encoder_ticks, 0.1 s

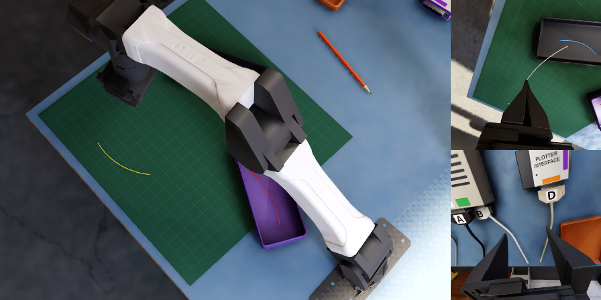R joints 2 27 73 82 93 -1, 397 -296 114, -3 -5 -100, -5 100 -5, 75. L joints -6 50 43 83 88 99, 557 305 83, 8 -2 -100, -96 -27 -7, 0. Camera 97 587 1032, 25 -26 -93, -72 -69 0
2074,2350,2883,2982,3107,2040,75,1979,2612,2532,2997,3055,3179,0

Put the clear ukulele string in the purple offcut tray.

2074,2350,2883,2982,3107,2040,75,1979,2610,2535,2996,3055,3173,0
